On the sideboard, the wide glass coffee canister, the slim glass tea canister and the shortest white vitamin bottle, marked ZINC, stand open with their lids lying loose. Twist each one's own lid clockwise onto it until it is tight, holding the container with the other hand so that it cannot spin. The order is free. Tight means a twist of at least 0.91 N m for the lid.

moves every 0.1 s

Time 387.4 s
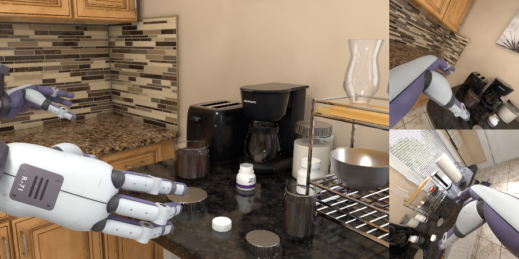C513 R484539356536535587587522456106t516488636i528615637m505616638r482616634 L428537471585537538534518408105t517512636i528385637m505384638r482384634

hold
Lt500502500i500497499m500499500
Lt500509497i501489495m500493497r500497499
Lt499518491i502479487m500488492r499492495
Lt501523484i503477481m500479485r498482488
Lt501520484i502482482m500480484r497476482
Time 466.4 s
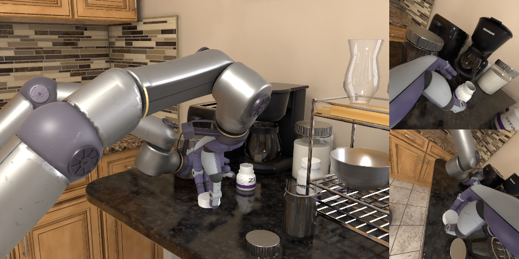C513 R510573424500600500470500595035t517522637i524574638m505572637r489528571 L527588499590542510511500401073t517494637i527403638m506404638r489469588

L521516502
L523516502
L522514502
L518509503t500497500i500503500m500505500
L514506502
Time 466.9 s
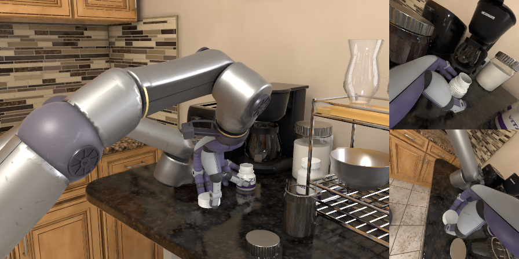C513 R510573424500600500470500595035t517522637i524574638m505572637r489528571 L537594500590542510511500401072t517493637i527404638m505405638r489469588

L509504501t500497500m500505500
Lt500497500i500503500m500506500
Lt500497500i500503500m500506500
Lt500497500i500503500m500506500
Lt500497500i500503500m500501500
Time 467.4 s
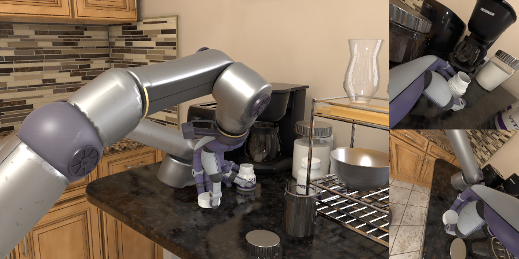C513 R510573424500600500470500595035t517522637i524574638m506572637r489528571 L539595500590542510511500401060t517488637i526409638m506414638r489469588

Lt500496500i500504500
Li500504500
Lt499496500i500504500
Lt499496500i500505500
Lt500496499i499506499m500500499
Lt500496499i499506499
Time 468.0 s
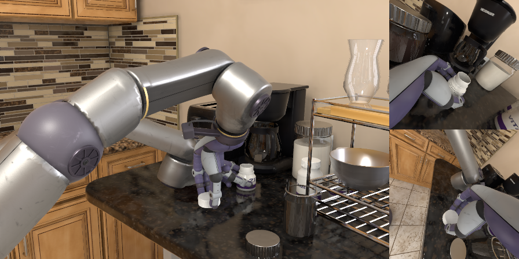C513 R510573424500600500470500595035t517522637i524574638m506572637r489528571 L539595500590542510511500401051t516482637i525416638m505413638r489469588

Lt500500499i500502500m500501500
L500498500t501488499i500506499m500507499r500501498
L500495500t502477496i499512498m500512497r500502495
L499491497500501500500t503469493i499516497m500515496
L496487492500502500500m500514496r500501495
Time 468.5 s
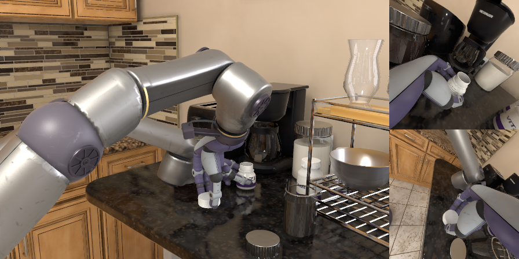C513 R510573424500600500470500595035t517522637i524574638m505572637r489528571 L539593500590542509510500401046t516480637i525417638m506416637r489471584

L491488484500505500500t503470492i499517496m500515495r500501495
L486492475500510500500r500501495
L483496468500515500500r500501495
L482498465500518500500m500514496r500501495
L482500464500519501500r500501495
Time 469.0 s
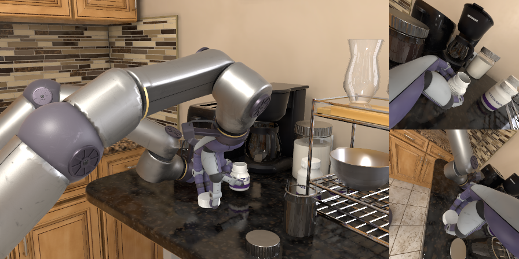C513 R510573424500600500470500595035t517522637i524574638m506572637r489528571 L533590487591542494493500400046t516480637i525418638m506417637r489472577

L481500463500520501500r500500495
L481500464500520500500
L481500464500520500500
L482500464500519500500
L482499463500519500500
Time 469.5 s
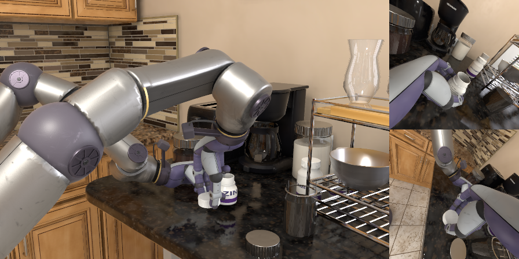C513 R510573424500600500470500595035t517522637i524574638m505572637r489528571 L521590464581543459455500411046t516480637i525418638m505417637r489472572

L483500463500520500500
L483500464500520499500
L482500464500520499500
L482499463500519500500
L484501466500517500500
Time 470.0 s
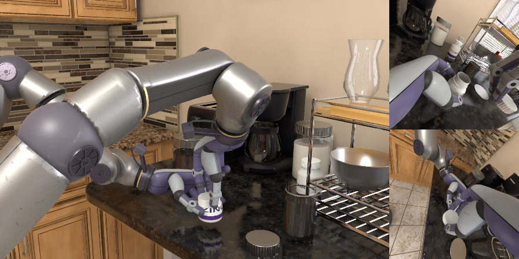C513 R510573424500600500470500595035t517522637i524574638m506572637r489528571 L511590445563543436429500430046t516480637i525418638m505417637r489472571

L487504471499513499500
R499501503 L490508480499509499500
R498501509 L495510489
R496503518 L498510496500501500500
R493504525 L500508499
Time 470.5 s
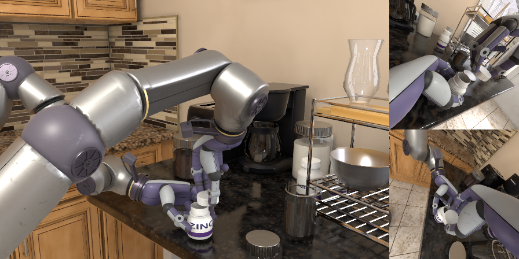C513 R509574426500600500470500595034t517522637i524574638m505572637r489528571 L505593433552542426418500443046t516480637i525418638m506417637r489472571

R493504526 L500504501
R495504522 L501502501
R497502513
hold
Rt502532491i499482495m500486495r500500499
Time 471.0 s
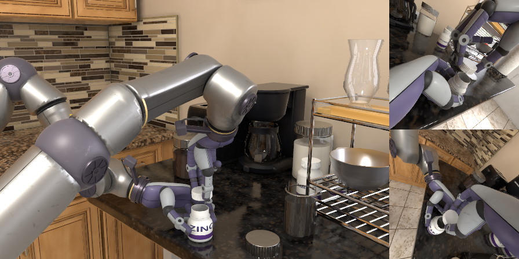C513 R507575437500600499470500595034t517522637i524574638m506572637r489528571 L505595433552542426418500443046t517480637i525418638m506417637r489472571

hold
hold
R499503498
R498506496
R498509494
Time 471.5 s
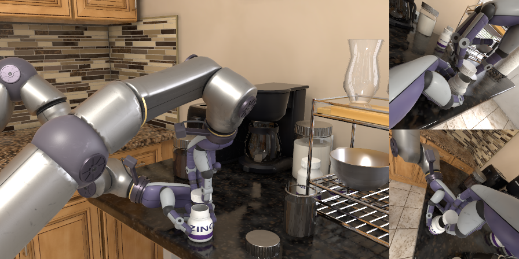C513 R506577436500600500470500595035t517522637i524574638m505572638r489528571 L505595433552542426418500443046t517480637i525418638m505417637r489472571

R498511494 Lt501470492r500500499
R498511495
R499509498
R500506500
R500504500
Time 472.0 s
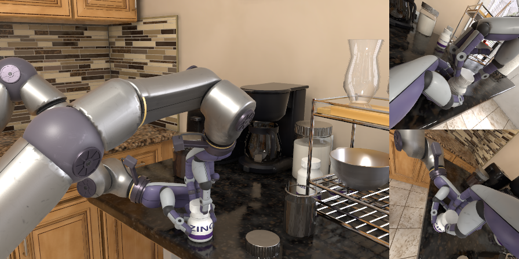C513 R505582434500600500470500595035t517522637i524574638m506572638r489528571 L505595433552542426418500443046t517480637i525418638m505417637r489472571

R500503500
hold
hold
hold
R500502500
R500504500500502500500
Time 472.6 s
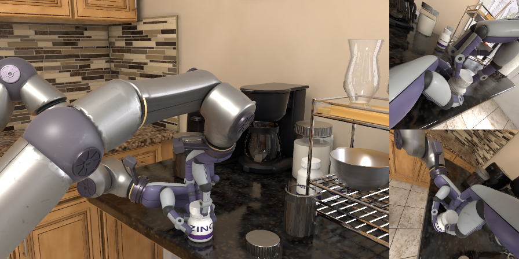C513 R505582434500600500470500595035t517522637i524574638m506572638r489528571 L505595433552542426418500443046t517480637i525418638m506417637r489472571

R501503500501509500500
R501502500500518500500
R501502500500527500500
R502502500500533499500
R502502499500535499500
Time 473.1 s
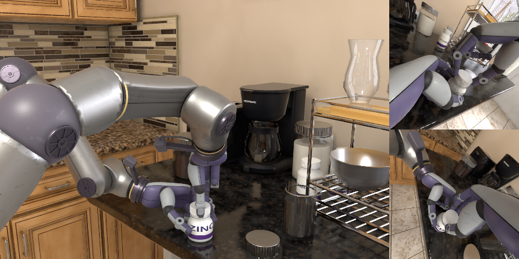C513 R506583434500600500508500600034t517522637i524574638m505572638r489528571 L505595433552542425418500443046t517480637i525417638m506417637r489472571

R502502499500534500500
R501502500500533500500
R501502500500532500500
R500502500500532499500
R500501500500533499500
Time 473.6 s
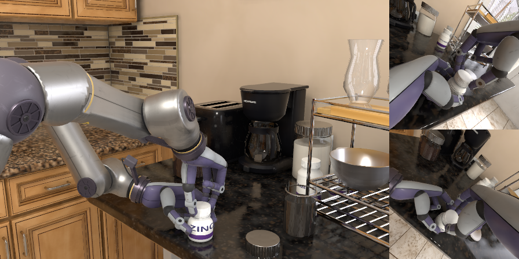C513 R507583433499600500564501577035t517522637i524574638m505572638r489528571 L505595433552542425418500443046t517480637i525417638m505417637r489472571

R500501500501535500500
R501502499500536500500
R501502499500536500500
R501502499500537500500
R501502499500537500500
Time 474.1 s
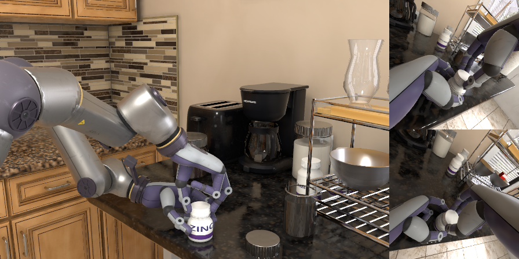C513 R507583433499600501596500528035t516522637i524573638m506572638r489528571 L505595433552542426418500443046t517480637i525417638m505417637r489472571

R500502499499537500500
R500502498499537500500
R500502498499536500500 Lt500470493i499517497m500515496
R500502498499536500500
R500502499499537500500
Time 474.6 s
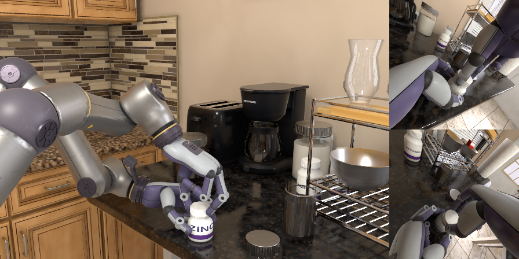C513 R507583432500600501590500457035t516522637i524573638m506572638r489528571 L505595433552542426418500443046t517479637i525417638m506417638r489472571

R499502498499534501500
R499502499500528501500
R499502498500519500500t502518496i499490497m500492497
R499502498499509500500t500502500i500499500m500499500
R500502499t500499500i500501500m500501500
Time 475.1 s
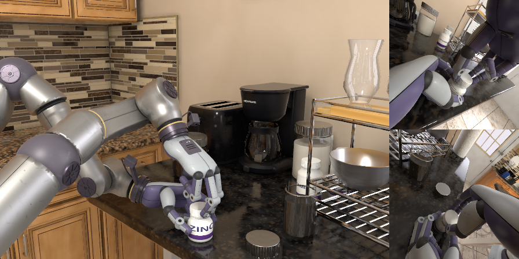C513 R506583432501600501565500424036t516520637i524573638m505572638r489528571 L505595433552542426418500443046t516480637i525418638m506417638r489472571

Rt500499500i500502500m500502500
Rt500499500i500502500m500503500
Rt500499500i500503500m500503500
Rt500495500i501509500m500510500r500500506
Rt501493500i501510500m500511500r500501510
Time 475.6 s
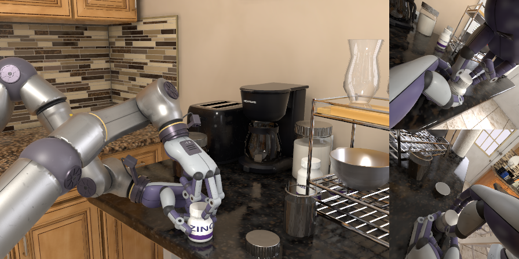C513 R506584432500600500564500423043t516518637i525577638m505576638r489528571 L505595433552542426418500443046t516480637i525418638m506417638r489472571

Rt501496500r500501510
Rt501501500r500502510
Rt500504500r500502508
hold
R500500500500497500500r500501503
